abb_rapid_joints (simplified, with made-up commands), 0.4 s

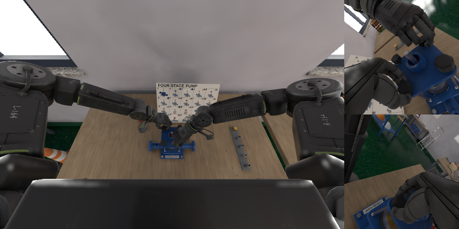R joints 83 38 -121 118 97 -33 -49, 314 -45 1024, 0 0 -100, -43 90 0, 22, tips 13 23 104, 20 57 105, 5 58 104, -8 34 55, -18 33 50. L joints 92 34 -131 112 73 -16 3, 400 43 1024, -1 1 -100, -15 99 1, 22, tips 11 -22 104, 20 -56 105, 5 -57 104, -8 -34 54, -18 -33 49. Torso joints 933. Base. Head 0 57. Camera 125 -2 1589, 54 0 -84, 0 -100 0
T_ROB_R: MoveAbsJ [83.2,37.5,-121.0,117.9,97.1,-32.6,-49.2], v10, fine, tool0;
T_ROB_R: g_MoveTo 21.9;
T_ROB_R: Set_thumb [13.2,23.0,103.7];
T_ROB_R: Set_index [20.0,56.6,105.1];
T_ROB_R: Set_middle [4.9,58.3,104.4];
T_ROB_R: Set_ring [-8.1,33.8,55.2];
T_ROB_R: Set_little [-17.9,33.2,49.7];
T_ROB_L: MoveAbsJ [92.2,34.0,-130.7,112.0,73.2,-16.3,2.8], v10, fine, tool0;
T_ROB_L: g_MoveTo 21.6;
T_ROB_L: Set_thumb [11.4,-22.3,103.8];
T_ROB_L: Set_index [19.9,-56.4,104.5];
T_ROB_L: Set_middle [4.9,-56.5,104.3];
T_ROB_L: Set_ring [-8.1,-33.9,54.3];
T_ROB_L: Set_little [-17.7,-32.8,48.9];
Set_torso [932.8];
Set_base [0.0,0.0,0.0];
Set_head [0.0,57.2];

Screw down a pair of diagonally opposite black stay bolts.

T_ROB_R: MoveAbsJ [81.8,36.1,-118.1,115.0,104.1,-39.2,-62.0], v30, fine, tool0;
T_ROB_R: g_MoveTo 5.5;
T_ROB_R: Set_thumb [15.9,54.4,90.4];
T_ROB_R: Set_index [17.6,38.8,99.5];
T_ROB_R: Set_middle [4.7,44.0,99.6];
T_ROB_R: Set_ring [-8.1,33.8,52.0];
T_ROB_R: Set_little [-16.9,33.2,46.8];
T_ROB_L: MoveAbsJ [82.5,40.1,-119.0,115.6,52.9,-27.4,22.9], v150, fine, tool0;
T_ROB_L: g_MoveTo 4.6;
T_ROB_L: Set_thumb [17.4,-56.8,87.8];
T_ROB_L: Set_index [17.3,-38.9,99.1];
T_ROB_L: Set_middle [4.3,-38.8,97.0];
T_ROB_L: Set_ring [-8.1,-33.7,50.4];
T_ROB_L: Set_little [-16.7,-32.8,46.0];
Set_torso [931.9];
Set_base [-0.1,0.1,0.0];
